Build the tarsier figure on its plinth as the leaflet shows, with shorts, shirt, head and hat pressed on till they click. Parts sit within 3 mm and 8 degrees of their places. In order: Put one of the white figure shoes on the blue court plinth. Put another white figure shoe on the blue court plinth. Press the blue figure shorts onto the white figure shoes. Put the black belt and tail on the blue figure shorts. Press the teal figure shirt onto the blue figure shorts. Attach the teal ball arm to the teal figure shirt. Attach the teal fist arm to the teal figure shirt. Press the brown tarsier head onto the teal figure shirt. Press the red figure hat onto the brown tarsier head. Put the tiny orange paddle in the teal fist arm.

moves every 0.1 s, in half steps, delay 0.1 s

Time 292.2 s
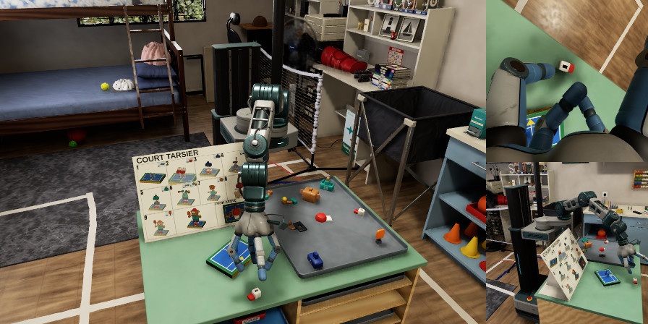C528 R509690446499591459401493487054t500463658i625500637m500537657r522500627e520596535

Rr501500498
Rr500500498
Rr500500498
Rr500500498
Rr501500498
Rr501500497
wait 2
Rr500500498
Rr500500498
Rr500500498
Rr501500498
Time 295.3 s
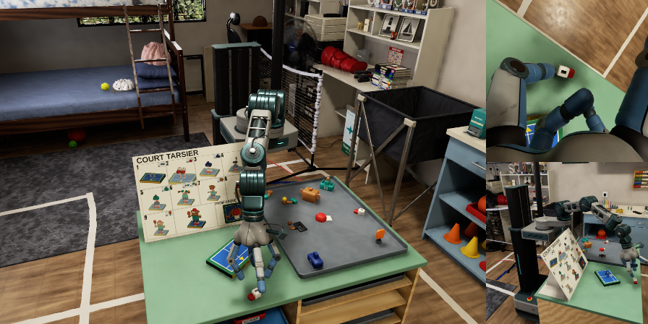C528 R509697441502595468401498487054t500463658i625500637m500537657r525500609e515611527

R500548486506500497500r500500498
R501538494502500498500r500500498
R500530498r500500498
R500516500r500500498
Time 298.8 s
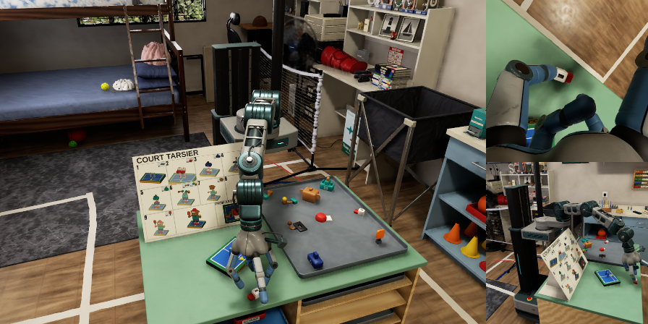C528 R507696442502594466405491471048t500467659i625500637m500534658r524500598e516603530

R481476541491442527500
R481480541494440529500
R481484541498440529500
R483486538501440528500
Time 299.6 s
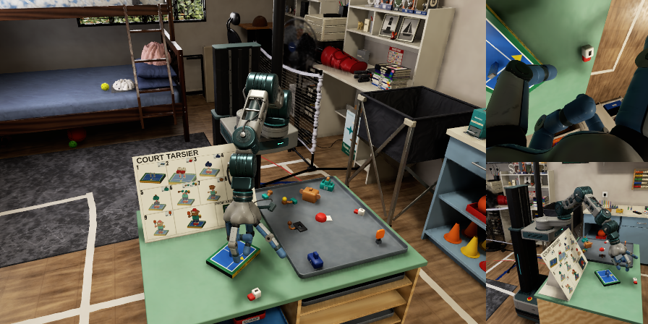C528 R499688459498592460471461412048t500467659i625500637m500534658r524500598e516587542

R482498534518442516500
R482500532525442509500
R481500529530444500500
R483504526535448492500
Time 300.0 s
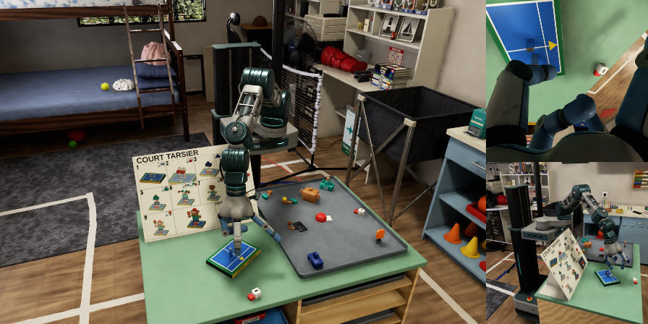C528 R495688467504596473516473405048t500467659i625500637m500534658r524500598e510586541

R485508522540454483500
R484514520542460479500
R486522516534472480500
R489528511524486485500
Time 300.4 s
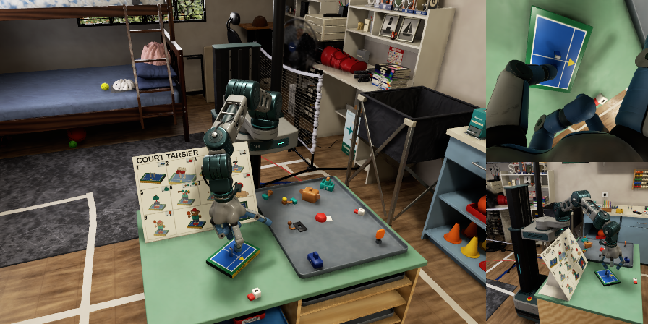C528 R493690472519598504545495411048t500467659i624500637m500534658r524500598e495599531

R495520509513496490500
hold
hold
R500500500500500500500
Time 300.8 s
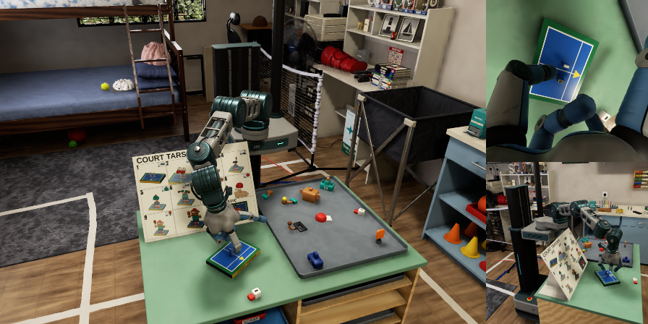C528 R492693474524596513548500412048t500467659i624500637m500534658r524500598e490605529

hold
hold
Rt500497499m500503500
hold
Rt500497499
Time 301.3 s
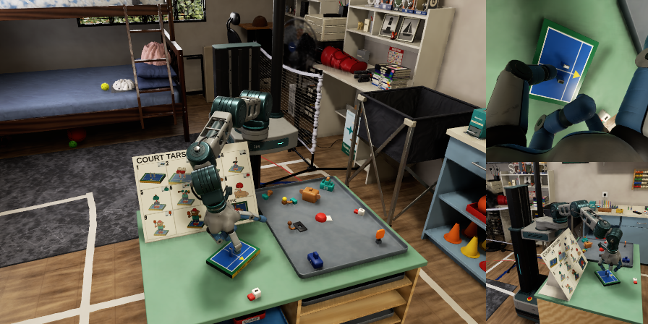C528 R492693474524596513548500412051t500465659i624500637m500535658r524500598e490605529

hold
hold
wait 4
R505484495489506507500
R511468491478514515500e575432535
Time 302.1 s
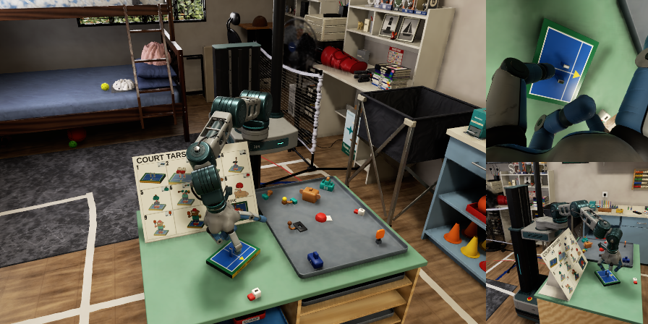C528 R491693473524596512547499412054t500463658i624500637m500537658r524500598e492602530

R519464490470528522500e591426549
R514472486467540522500
R512478482466550518500
R516480480468554514500
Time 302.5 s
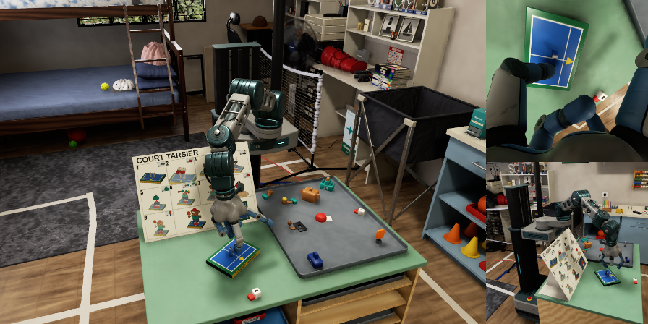C528 R494687470511598486527484405054t500463658i624500637m500537658r524500598e509588541

R517484476474558505500
R519488473479560497500
R517490472486562488500
R519492471494562481500
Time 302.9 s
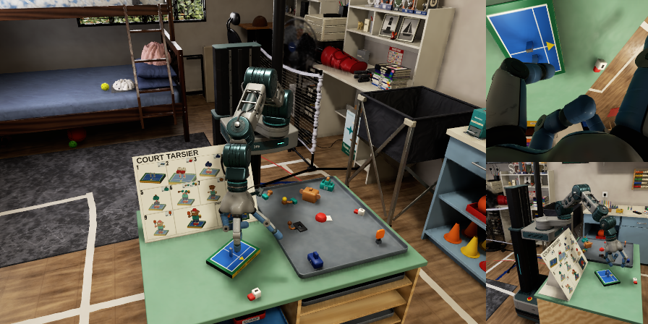C528 R498684464499595467485468407054t500463658i624500637m500537658r524500598e517585544

R518494469497562478500
R518498469497562476500
R521500471497562476500
R519500471497562476500
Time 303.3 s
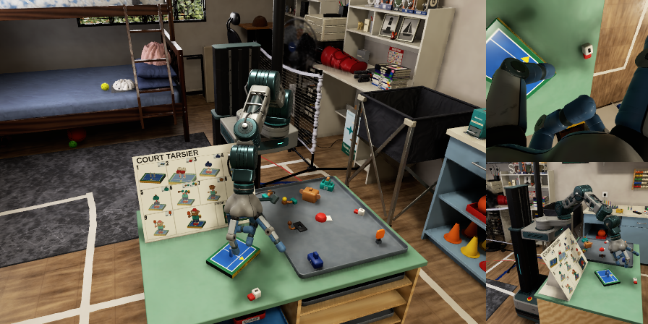C528 R502683458499594466440472425054t500463658i624500637m500537658r524500598e519588541

R517504472497560476500
R518508469495560474500
R518514469493560475500
R520520469493558475500
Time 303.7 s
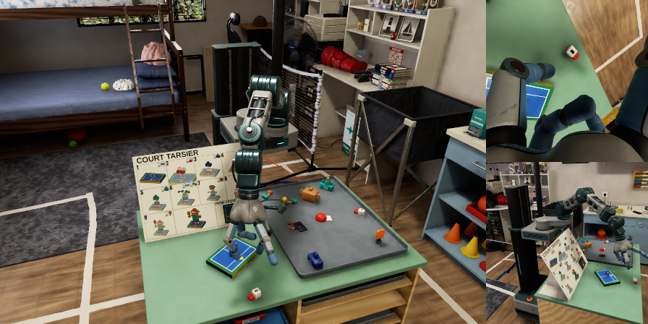C528 R506684451500593464409485461054t500463658i624500637m500537658r524500598e519592538

R517530476494542483500
R510534483495524491500e507528491
R503522494495510495500e502518498
Re500508502
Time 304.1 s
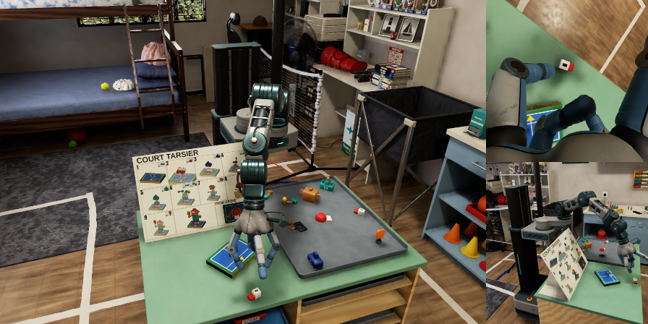C528 R509690446500592460401495488054t500463658i624500637m500537658r524500598e520598535

R500500500
hold
R500502498
R498514486506500499500
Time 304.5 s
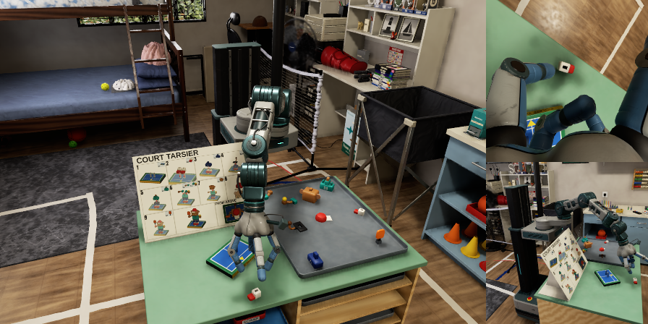C528 R509690446500591459401495488054t500463658i624500637m500537658r524500598e521598536

R501528474514498498500
R500544464518498496500
R500548464518500496500
R499548476512500497500
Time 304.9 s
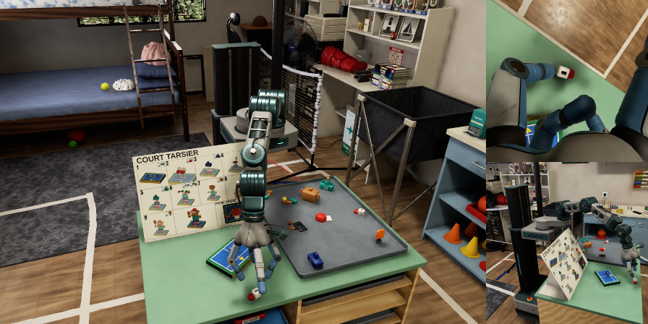C528 R509697440502595469401498487054t500463658i624500637m500537658r524500598e515612526

R500546488
R501538496500500498500
R502528498
R500516498
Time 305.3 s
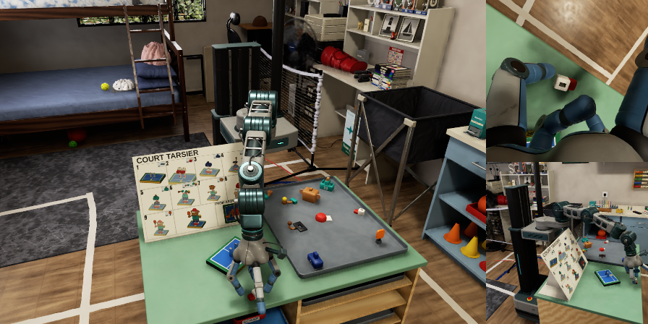C528 R509706438504596473401500487054t500463658i624500637m500537658r524500598e512622524

hold
hold
hold
R498502500500498500500
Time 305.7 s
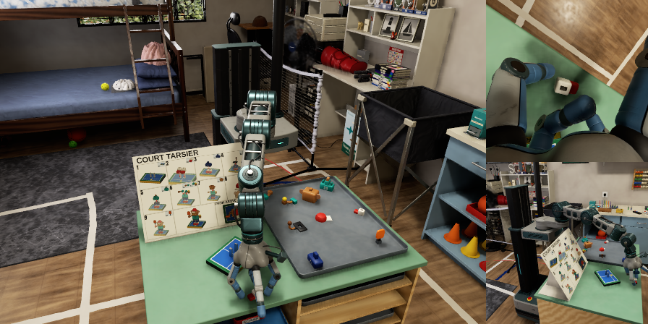C528 R509708438504596473401500487054t500463658i624500637m500537658r524500598e512622524

R500504500
hold
hold
R500500500m500500499
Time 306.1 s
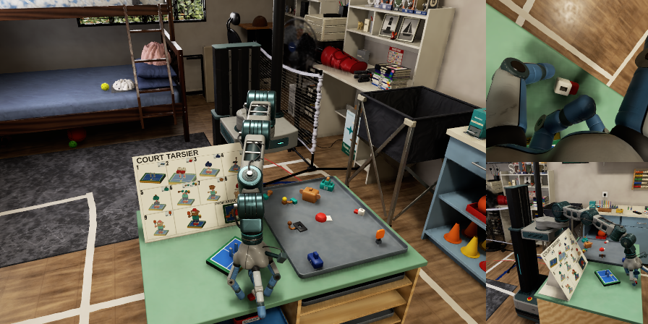C528 R509708438504596473401500486054t500463658i624500637m500537657r524500598e512623524

hold
Rt500505501m500497501
Rt500504502m500497501
Rt500504502m500497501
Rt500504502m500497501
Rt500505502m500497501
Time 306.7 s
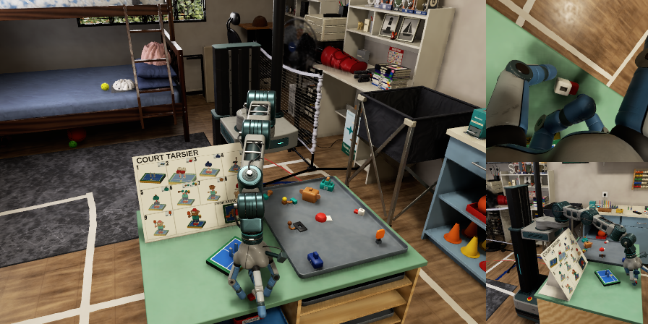C528 R509708438504596473401500486048t500467660i624500637m500534658r524500598e512623524

Rm500497501
Rt500505501m500497501
Rt500505501m500497501
Rt500505501m500497501
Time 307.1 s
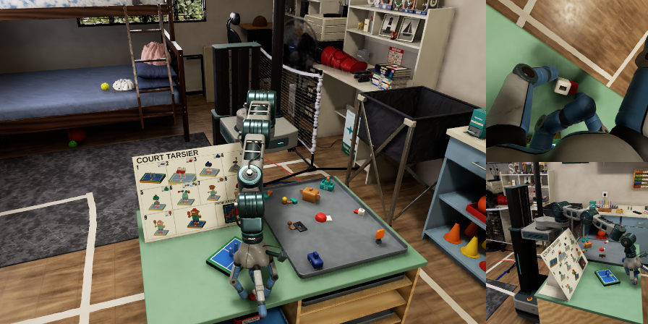C528 R509707438505596472401501486041t500471662i624500637m500531660r524500598e512622524

Rt500507499m500497500
Rm500497501
hold
Rt500505499m500496500
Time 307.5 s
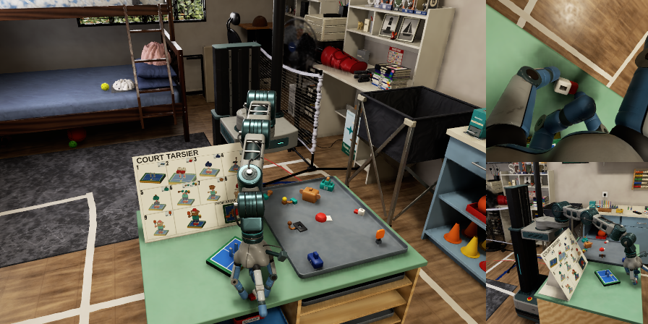C528 R509707438505596472401501486039t500473663i624500637m500531661r524500598e512622524

Rt500504499
R496504500
R496488500
R494466503499498504500
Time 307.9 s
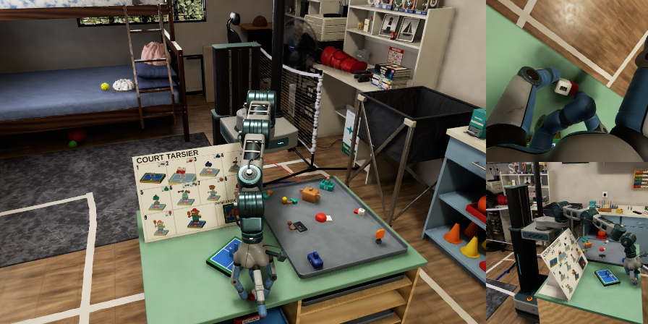C528 R509707438504596473401501486038t500474663i624500637m500531662r524500598e512622524

R494442513491486509500t500504500m500495499
R490434530486470514500
R485446540485456522500t500504500e528414543
R481462543487446526500e520436546
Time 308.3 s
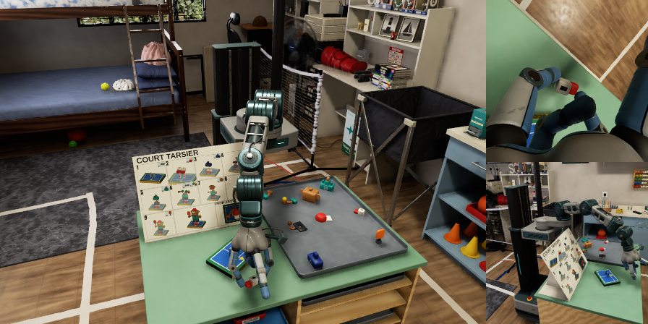C528 R506694443501593464406489467038t500474664i624500637m500531662r524500598e517604531

R483474540492442529500t500505499
R481480539494440529500
R481484539498440529500
R481488539501440528500
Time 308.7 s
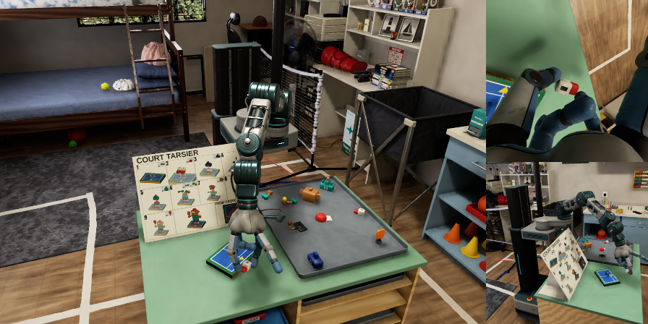C528 R502690451499591459434469432037t500475664i624500637m500531662r524500598e518594539

R483490538504440530500
R481492539503440528500
R480494537505440526500
R480496537511440523500
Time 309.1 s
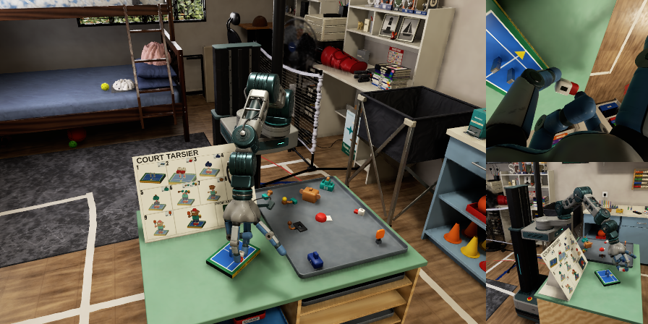C528 R498688460498592460478461411037t500475664i624500637m500531662r524500598e517588543

R482498534518440516500
R482498532525442509500
R481502529530446500500
R483506526535450492500
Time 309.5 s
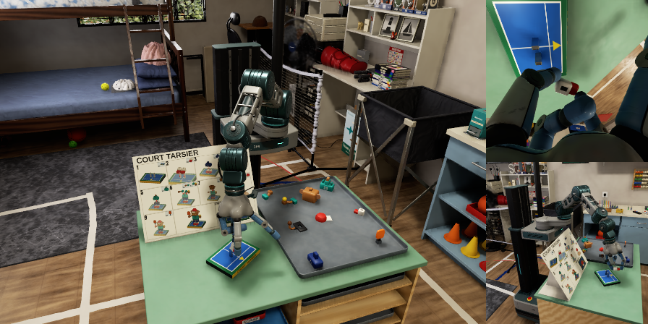C528 R495688467505597477521476405037t500475664i624500637m500531662r524500598e511588541

R485508522540454483500
R484512520542458479500
R486522516534472480500
R490528513524486485500
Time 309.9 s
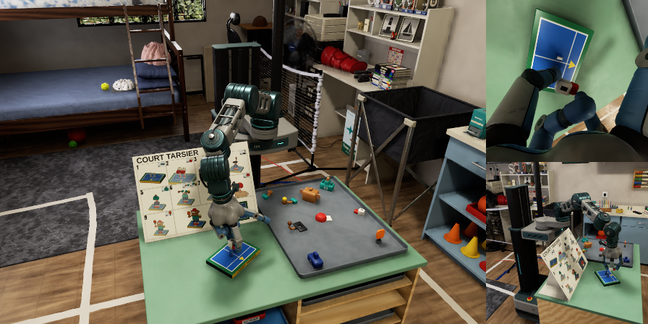C528 R492690472521598507546497411037t500475664i624500637m500532662r524500598e496600531

R495520509513494490500
hold
R500502502
hold
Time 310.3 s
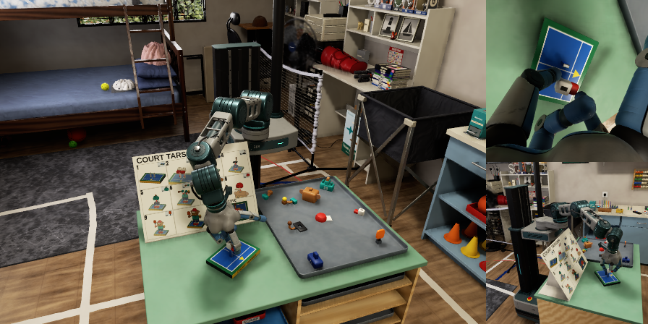C528 R492693474524596513549500413037t500475664i624500637m500532662r524500598e490606529

hold
R498498502502494500500
R499496504504488501500
R498502502
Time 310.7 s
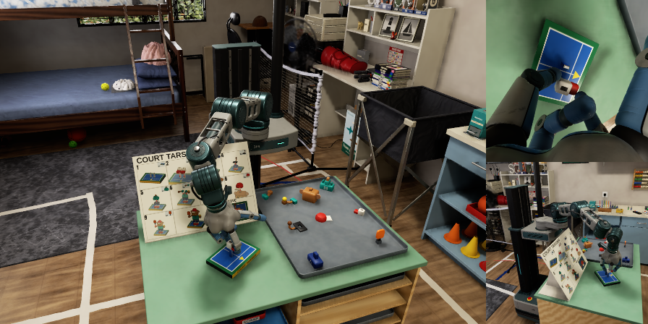C528 R491693474523596516552501415037t500475664i624500637m500532662r524500598e489607528

R500508500
R500510500
R500510500
R500508500
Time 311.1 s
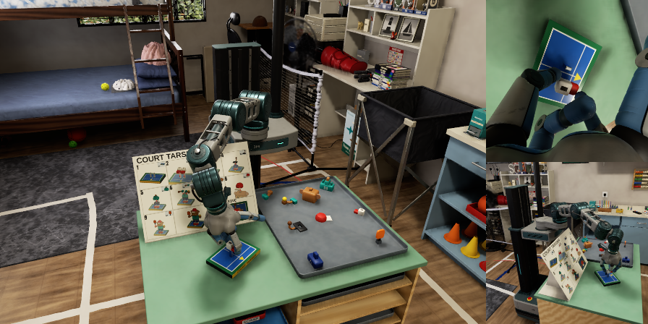C528 R492694474523596516553501415037t500475664i624500637m500532663r524500598e490608528

hold
hold
R500498500
hold
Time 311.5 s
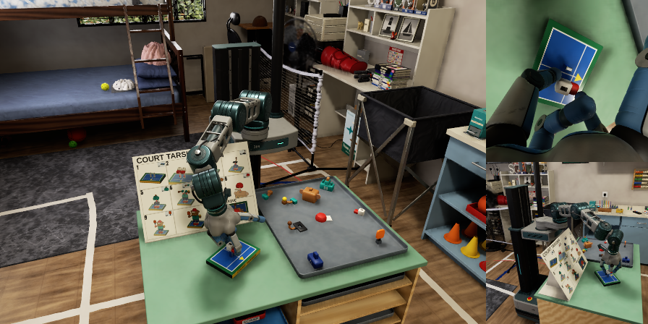C528 R492695474523596516553502415037t500475664i624500637m500532663r524500598e490608528

hold
R500512500
R500524500
R500528500
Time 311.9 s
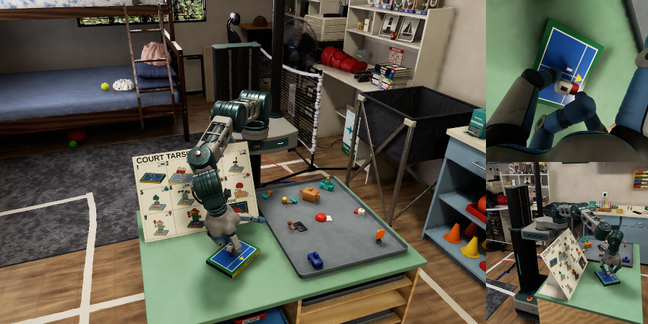C528 R492697474523596516553502415037t500475664i624500637m500532663r524500598e490610528

R500528500
R500522500
R500518500
hold
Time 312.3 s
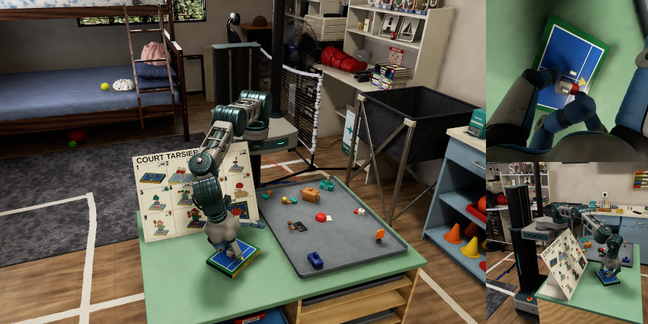C528 R492702474523596516553502415037t500475664i624500637m500532663r524500598e490613527

hold
hold
Rt500495499m500503500
Rm500505500
